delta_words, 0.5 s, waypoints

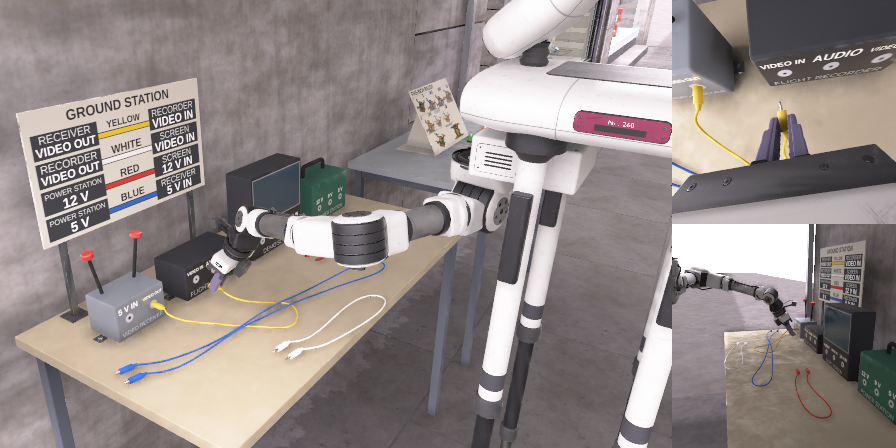R -275 720 1243, -46 86 22, 44 0 90, 12. Base. Camera 785, 1 41 91, 100 -2 0

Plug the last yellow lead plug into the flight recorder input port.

R left 18 down 5 away 10 cw 6 close 12 B500500500
